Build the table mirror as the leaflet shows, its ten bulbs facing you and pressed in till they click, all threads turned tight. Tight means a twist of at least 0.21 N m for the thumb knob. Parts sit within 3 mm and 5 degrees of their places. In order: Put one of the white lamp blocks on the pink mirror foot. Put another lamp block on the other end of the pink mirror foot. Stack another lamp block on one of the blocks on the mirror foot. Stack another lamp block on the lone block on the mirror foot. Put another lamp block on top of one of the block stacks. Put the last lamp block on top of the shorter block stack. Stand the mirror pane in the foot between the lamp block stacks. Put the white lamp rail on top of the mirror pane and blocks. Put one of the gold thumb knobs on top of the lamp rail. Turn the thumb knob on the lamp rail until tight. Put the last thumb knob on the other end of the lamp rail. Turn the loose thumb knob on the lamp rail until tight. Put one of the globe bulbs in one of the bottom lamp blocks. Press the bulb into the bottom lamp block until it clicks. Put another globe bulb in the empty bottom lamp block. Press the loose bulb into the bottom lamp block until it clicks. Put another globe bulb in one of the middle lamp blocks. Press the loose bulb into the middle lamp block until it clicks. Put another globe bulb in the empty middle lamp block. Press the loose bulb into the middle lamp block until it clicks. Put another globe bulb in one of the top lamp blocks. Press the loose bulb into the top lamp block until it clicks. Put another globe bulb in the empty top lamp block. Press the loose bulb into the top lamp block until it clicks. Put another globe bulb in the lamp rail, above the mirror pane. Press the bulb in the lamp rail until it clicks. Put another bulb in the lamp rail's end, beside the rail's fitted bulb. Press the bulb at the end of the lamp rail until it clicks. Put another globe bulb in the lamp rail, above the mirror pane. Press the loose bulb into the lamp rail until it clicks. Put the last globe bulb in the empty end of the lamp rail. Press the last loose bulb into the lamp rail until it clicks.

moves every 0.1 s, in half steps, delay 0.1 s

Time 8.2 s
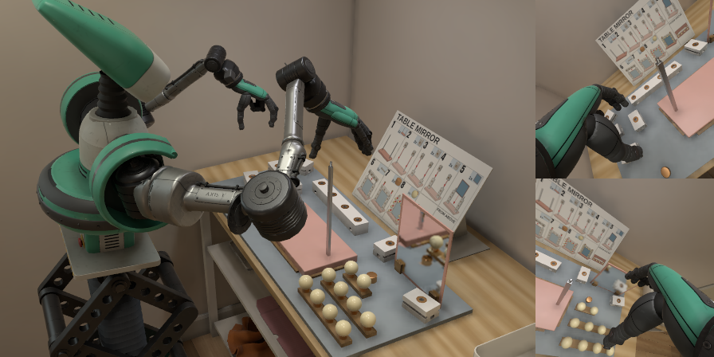C528 R536650564500600500596500526096t515488623i521606624m504606625r487607622l472604602e500633478 L487683665502599487403499475068t515495624i524412626m506411625r490460566l478461560e391679679

L484608581481502493500t500486500i499507500m500505500r500500499l501500499e425530476
L483608583482502496500t500498500i500501500m500503500r500499500l501500500
L481610582482502496500t500486499i500507500m500508499r500500499l500500499
L482608580483502494500t500505500i500498500m500499500r500500501l500501500
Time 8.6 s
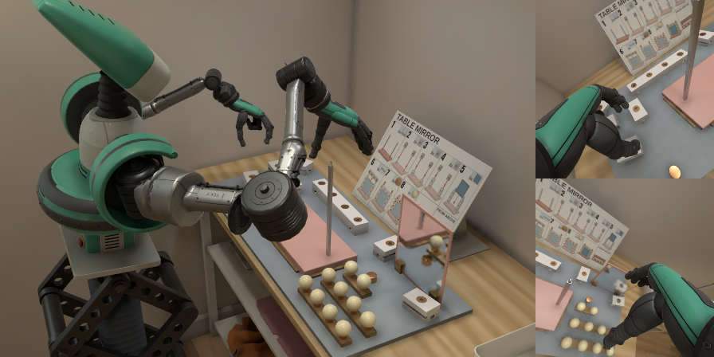C528 R536650564500600500596500526096t515488623i521606624m504606625r487607622l472604602e500633478 L484702679505597475403499477059t515488625i523415626m506414625r490460566l479460560e380683675

L485608575483502494500m500498500
L485602564486500496500
L490584540492500498500
L496560518
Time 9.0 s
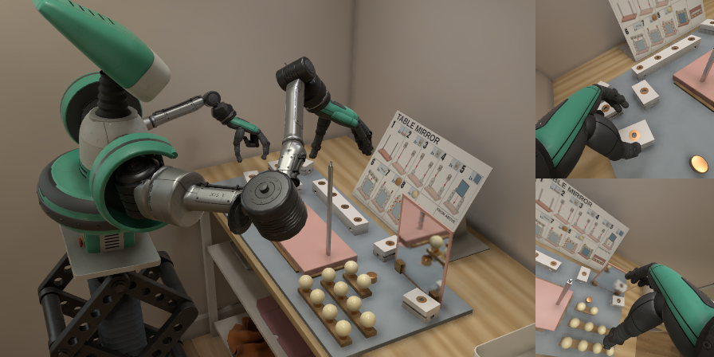C528 R536650564500600500596500526096t515488623i521606624m504606625r487607622l472604602e501633478 L481723693508593464403500478063t515492625i523414626m506414625r490460566l479461560e378689671

L500530504
L500510500
L501500498500500500500
hold
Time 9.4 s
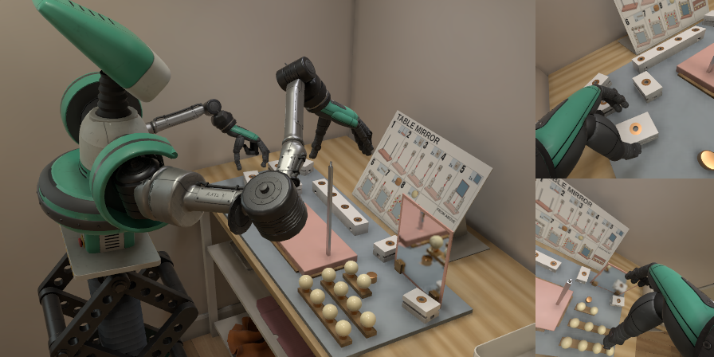C528 R536650564500600500596500526096t515488623i521606624m504606625r487607622l472604602e501633478 L481729694508593463402500478064t515492625i523414626m506414625r490460567l479461560e379691669

L500498500
L498506499
L499518497
L501532494
L502542492
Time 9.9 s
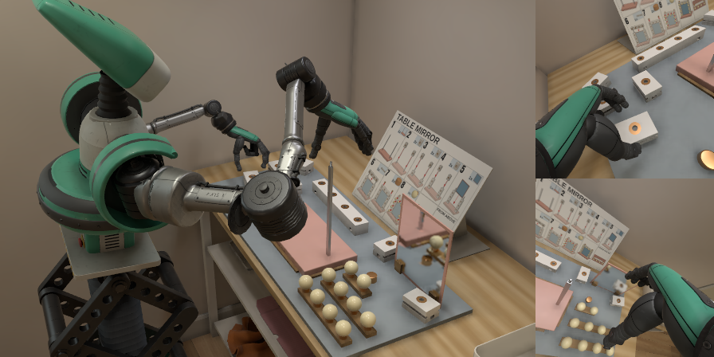C528 R536650564500600500596500526096t515488623i521606624m504606625r487607622l472604602e501633478 L481730693508593463402500478064t515492625i523414626m506414625r490460567l479461560e379692669

L502544492
L501538494
L502522496
L499510497
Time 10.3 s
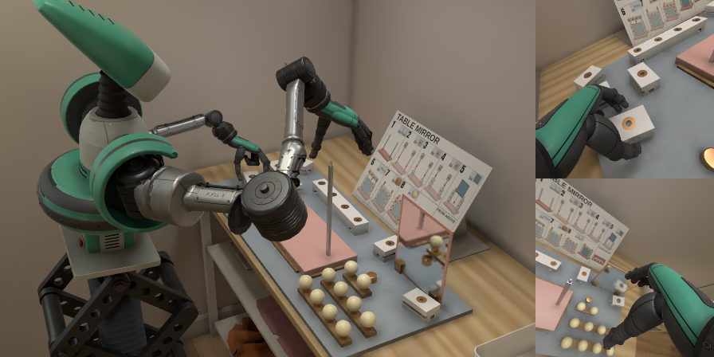C528 R536650564500600500596500526096t515488623i521606624m504606625r487607622l472604602e501633478 L482739692508593463402500478064t515492625i523414626m506414625r490460567l479461560e380694666

hold
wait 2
Lt500497500i500502500m500503500
Lt500495500i500504500m500505500
Lm500505500
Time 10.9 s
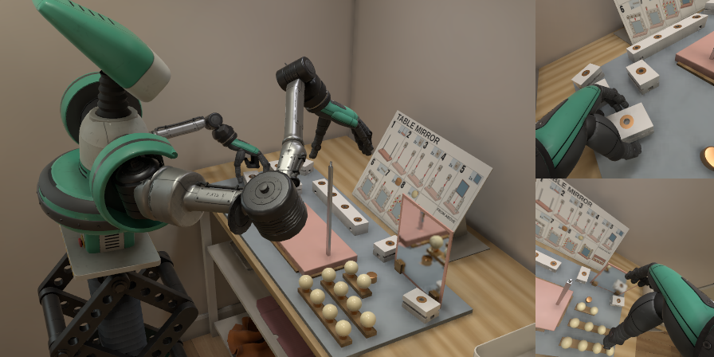C528 R536650564500600500596500526096t515488623i521606624m504606625r487607622l472604602e501633478 L482740692508593463402500478061t515491625i523415626m506415625r490460567l479461560e380694666

Lt500496500i500504500m500505500
Lt500496500i500504500m500505500
Li500504500m500505500
Lt500496500i500505500m500505500
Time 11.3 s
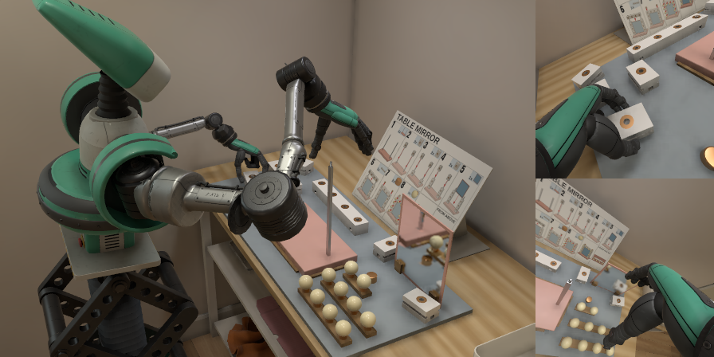C528 R536650564500600500596500526096t515488623i521606624m504606625r487607622l472604602e501633478 L482740692508593463402500478050t515486625i523420626m506422625r490460567l479461560e380694666

Lt500496500i500505500m500505500
Lt500501500i500505500m500499500
Lt500499500i500501500m500501500
Lt500490499i500504499m500504499r500500498l500499499
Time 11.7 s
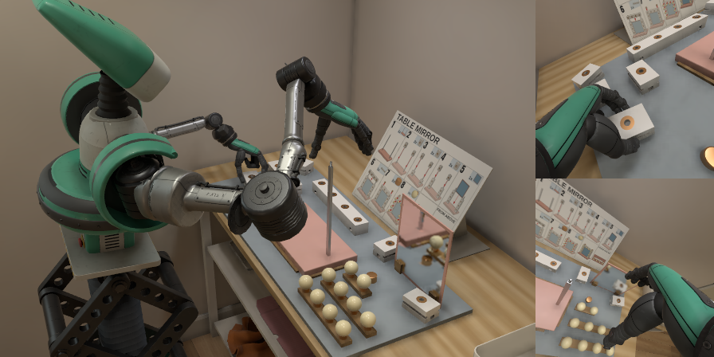C528 R536650564500600500596500526096t515488623i521606624m504606625r487607622l472604602e501633478 L482740692508593463402500478046t515486625i523425626m506424625r490460567l479461560e380694666

Lt501481497i500507499m500509498r500500497l501500497
L500494500t501477495i499510498m500510497r500500497l501500497
L500472500t501479496m500510497r500500497l501499497
L500450500t502478496i499512498m500512497r500500497l501499497
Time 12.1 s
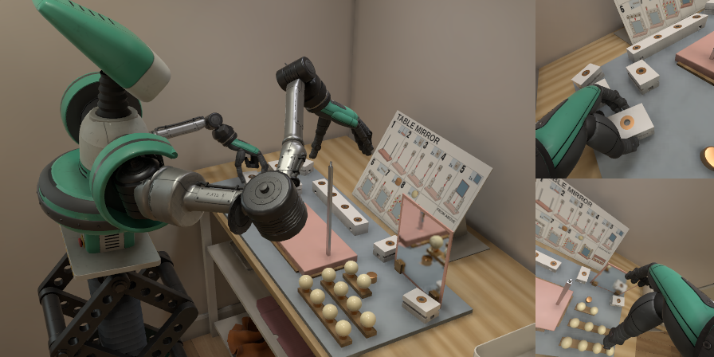C528 R536650564500600500596500526096t515488623i521606624m504606625r487607622l472604602e501633478 L482739692508593463402500478043t515482624i524425626m506425625r490460563l479461557e380694667

L500436500r500500497
L500440500r500500497l500500498
L500462500
Lt502478495m499511497r500499497l500500498
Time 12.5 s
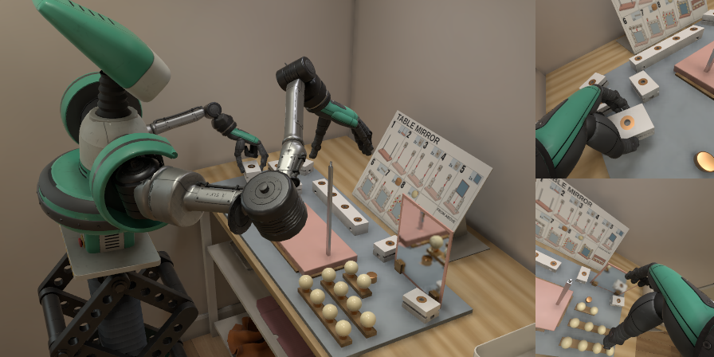C528 R536650564500600500596500526096t515488623i521606624m504606625r487607622l472604602e501633478 L482729692508593464403500478043t515483625i524425625m507425625r490460560l479460554e379691669

L500498500
hold
Lr499499499l500499499
L506484496508504497500
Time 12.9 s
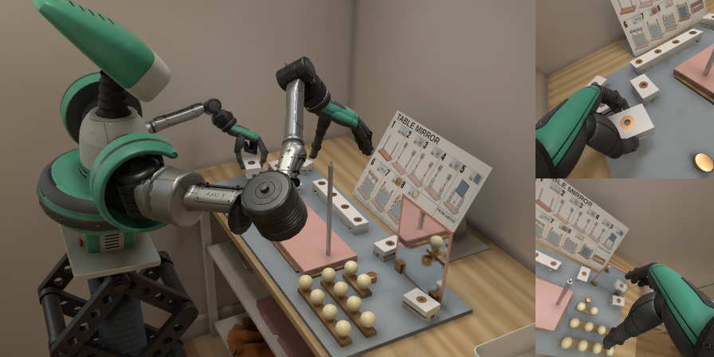C528 R536650564500600500596500526096t515488623i521606624m504606625r487607622l472604602e501633478 L482727692508593463402500478043t515483625i524425625m506425625r490459558l479460552e379691669

L520460490517512492500
L534430483528520487500r500499499l500499499
L547408476537526482500
L550394468543530478500
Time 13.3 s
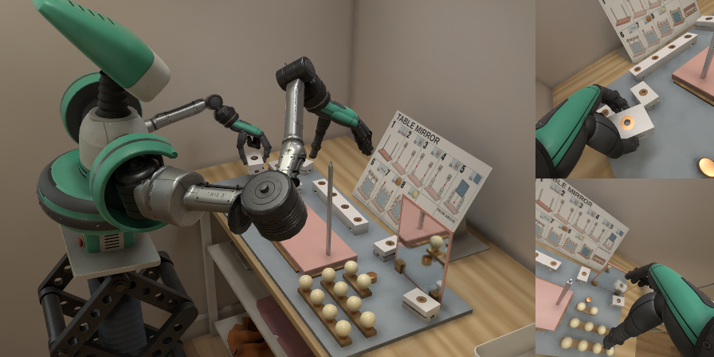C528 R536650564500600500596500526096t515488623i521606624m504606625r487607622l472604602e501633478 L486718690511596475401508488043t515483625i524425625m506425625r490458557l478459551e381689671

L549392461547532476500
L543396452549534476500
L537400445549536475500
L531404435549538475500
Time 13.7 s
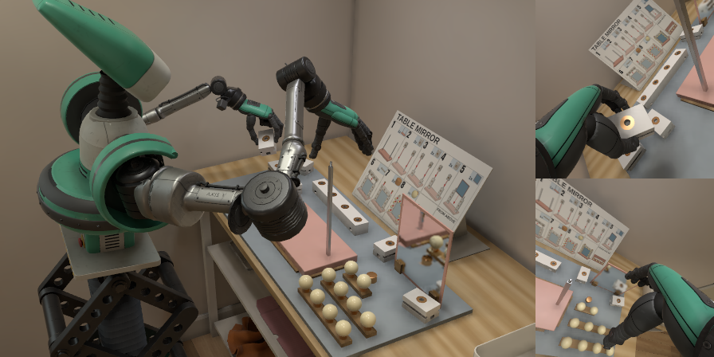C528 R536650564500600500596500526096t515488623i521606624m504606625r487607622l472604602e501633478 L496697683524597504404523516043t515483625i524425625m506425625r490458556l478458551e385685675

L524410430552538474500
L517416422552536474500
L512424417552536474500
L510426414549536475500
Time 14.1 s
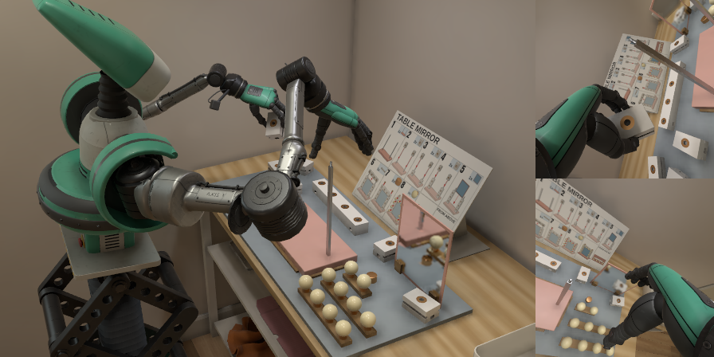C528 R536650564500600500596500526096t515488623i521606624m504606625r487607622l472604602e501633478 L502679669545585528417528548043t516483625i524425625m506425625r490458556l478458551e387682677

L508430413549538475500
L506430412551538476500
L506432412551538476500
L507436415549536475500e536494504
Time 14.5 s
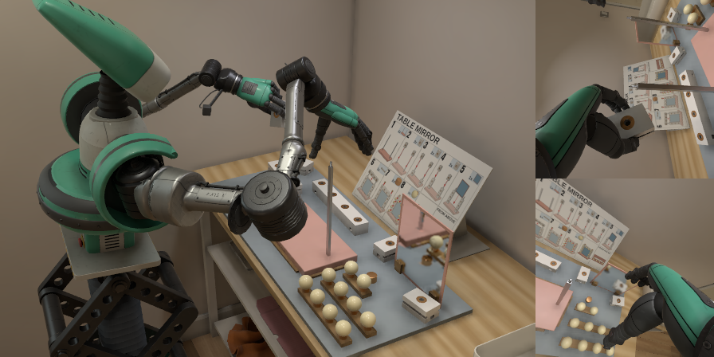C528 R536650564500600500596500526096t515488623i521606624m504606625r487607622l472604602e501633478 L504665652567562540438518576043t516483625i524425625m506426625r490458556l478458551e392679679

L508448417549536475500e535496501
L506474436538528480500e521500499
L503504466520516490500
L500520491
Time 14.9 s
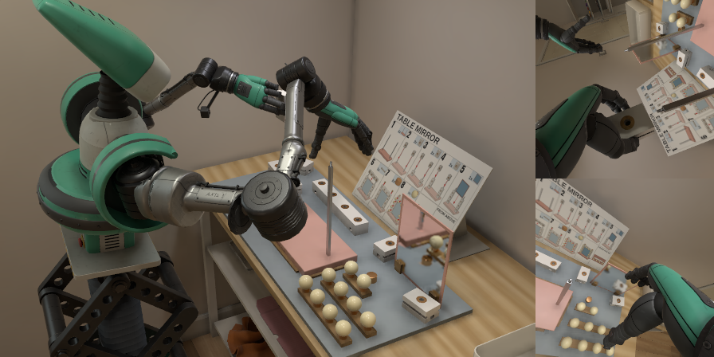C528 R536650564500600500596500526096t515488623i521606624m504606625r487607622l472604602e501633478 L506655638583538539457501590043t516483625i524425625m506426625r490458556l478458551e396679679

hold
L499502502500500500500
L500500500
hold
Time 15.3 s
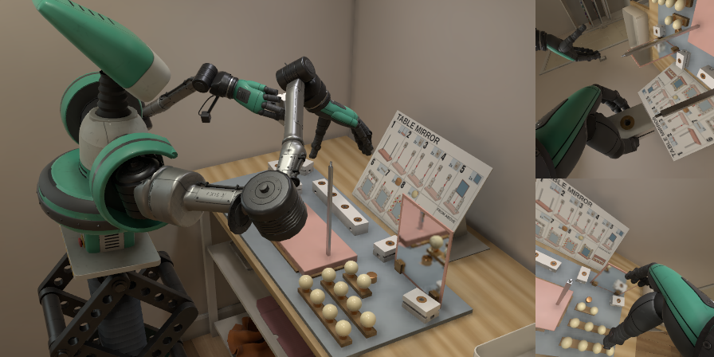C528 R536650564500600500596500526096t515488623i521606624m504606625r487607622l472604602e500633478 L506658638584538539458500591043t516483625i524425625m506426625r490458556l478458551e395679679

hold
L498502499
L498504499
L498508499
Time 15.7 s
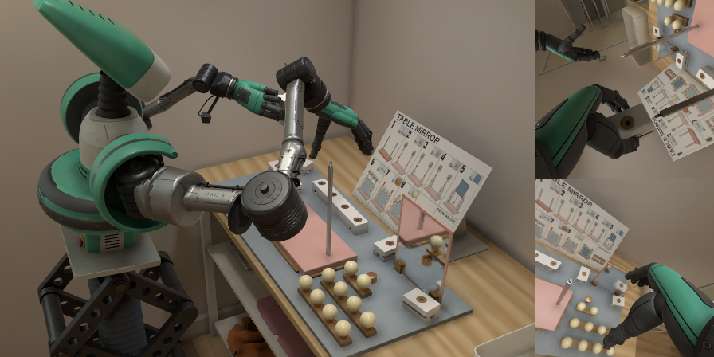C528 R536650564500600500596500526096t515488623i521606624m504606625r487607622l472604602e500633478 L506658637584538539458500591043t516483625i524425625m506426625r490458556l478458551e395679678

L500510500501502503500
L501510498
L501510498
L499510497
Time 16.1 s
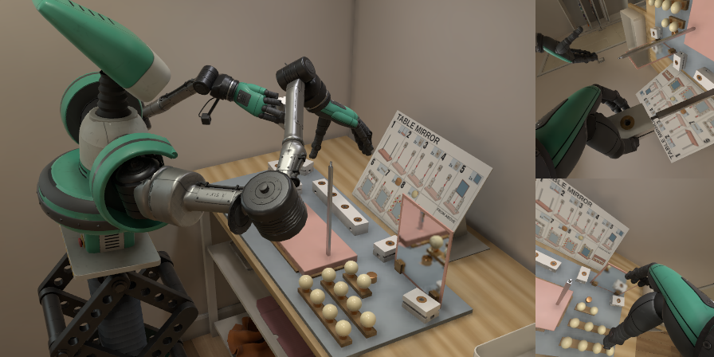C528 R536650564500600500596500526096t515488623i521606624m504606625r487607622l472604602e500633478 L506661637584539538459499591043t516483625i524425625m506426625r490458556l478458551e394679678

L498510499
L498510499
L500510500
L500510500
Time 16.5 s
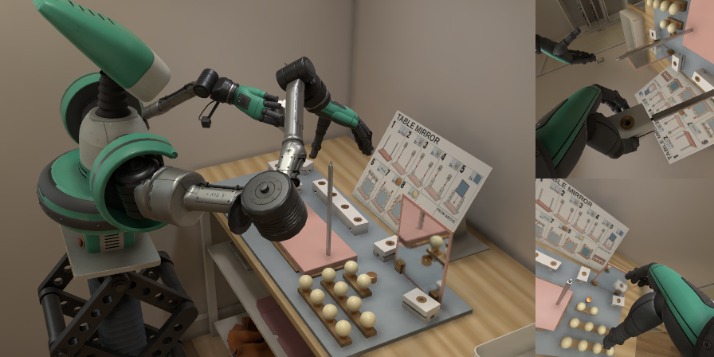C528 R536650564500600500596500526096t515488623i521606624m504606625r487607622l472604602e500633478 L506663637584539538459499591043t516483625i524425625m506426625r490458556l478458551e393680678

L500512500
L500512500
L498510499
L500510500
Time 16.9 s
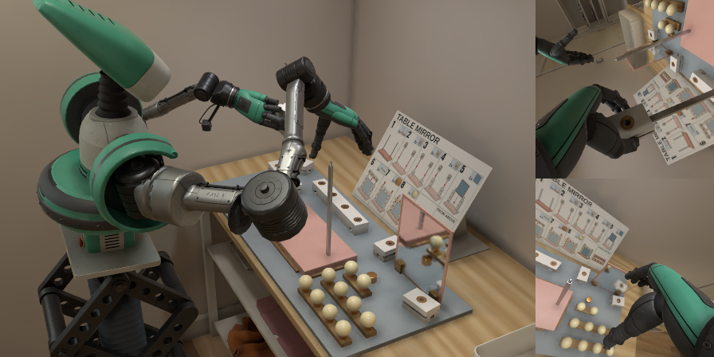C528 R536650564500600500596500526096t515488623i521606624m504606625r487607622l472604602e500633478 L506665637584539538459499591043t516483625i524425625m506426625r490458556l478458551e392681678

L500510500
L500510500
L498506499
hold
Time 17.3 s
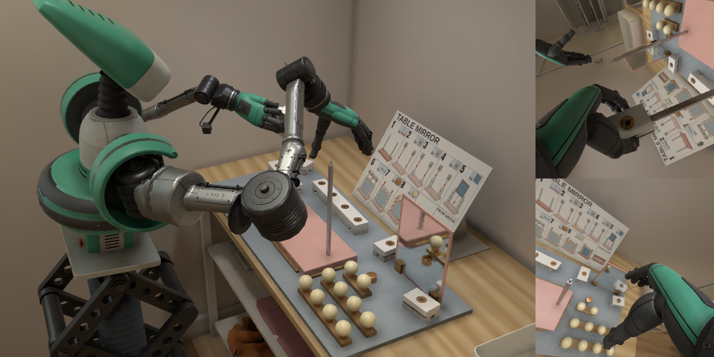C528 R536650564500600500596500526096t515488623i521606624m504606625r487607622l472604602e500633478 L506667637584539538459499591043t516483625i524425625m506426625r490458556l478458551e391681677

hold
L500502500
L500518500
L500538500
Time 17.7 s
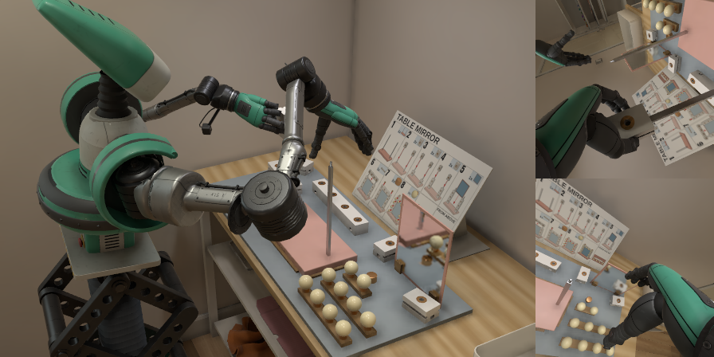C528 R536650564500600500596500526096t515488623i521606624m504606625r487607622l472604602e500633478 L506668637584539538459499591043t516483625i524425625m506426625r490458556l478458551e390681677

L500560500
L500572500
L500578500
L500580500e472524480
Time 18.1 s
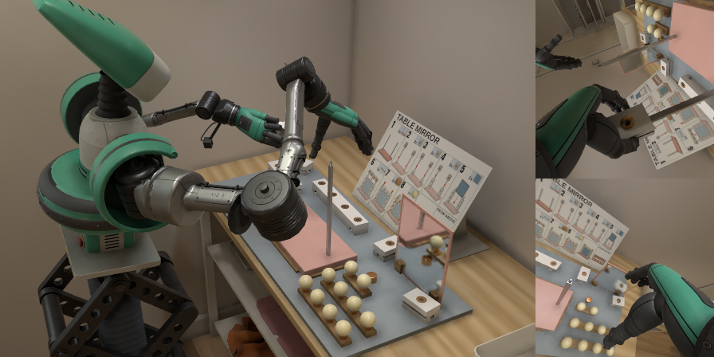C528 R536650564500600500596500526096t515488623i521606624m504606625r487607622l472604602e500633478 L506682637584539538459499591043t516483625i524425625m506426625r490458556l478458551e384685675

L500580500e474524479
L500580500e478522481
L500580500e481520480
L500580500e483520479
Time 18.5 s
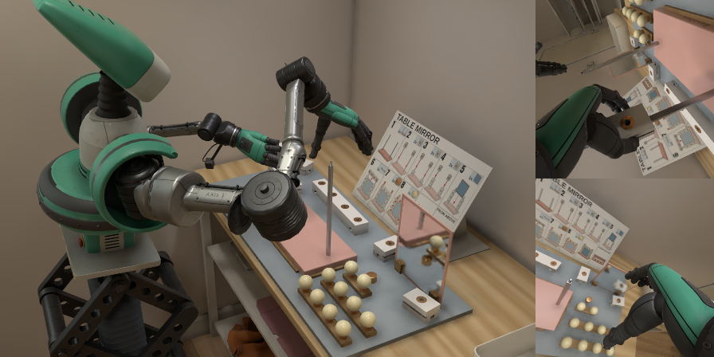C528 R536650564500600500596500526096t515488623i521606624m504606625r487607622l472604602e501633478 L506698637584539538459499591043t516483624i524425625m506426625r490458556l478458551e380689671

L500578500502502501500e485520480
L500580500e489520481
L502580501e491518481
L502580501e495518482
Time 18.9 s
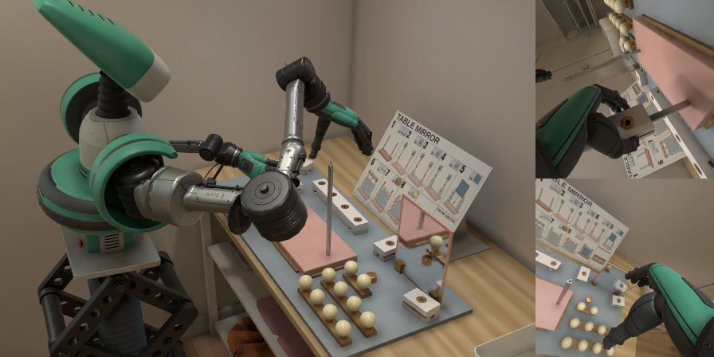C528 R536650564500600500596500526096t515488623i521606624m504606625r487607622l472604602e501633478 L506714637584539538459499591042t516483624i524425625m506426625r490458556l478458551e377693667

L500580500e498518481
L500578500e501518485
L502554501e501510487
L500534500e502506492
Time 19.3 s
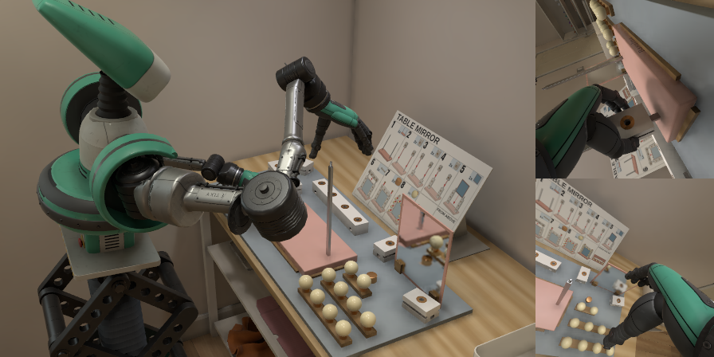C528 R536650564500600500596500526096t515488623i521606624m504606625r487607622l472604602e501633478 L506727637584539538459499591042t516483624i524425625m506426625r490458556l478458551e377696664

L500518500e502502496
L500516500e503504499
Le503502499
hold
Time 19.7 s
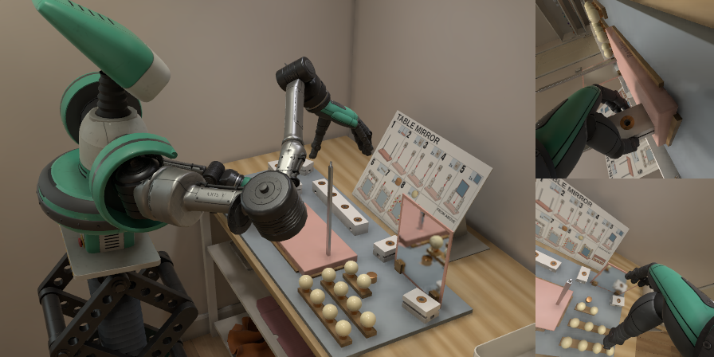C528 R536650564500600500596500526096t515488623i521606624m504606625r487607622l472604602e501633478 L506731637584538538459499591042t516483624i524425625m506426625r490458556l478458551e377697663

hold
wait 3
R501500503504502502500
R499500506508504502500
R499502511512508503500
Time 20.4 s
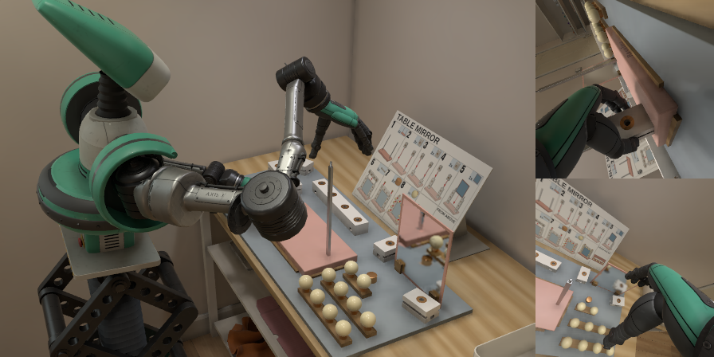C528 R536650564500600502597500526096t515488623i521606624m504606625r487607622l472604602e500633478 L506731637584539538459499591042t516483624i524425625m506426625r490458556l478458551e377697663

R499502515515510505500
R500502520519512507500e499500497
R499502522524514509500e497498496
R497500525528518511500e496498494
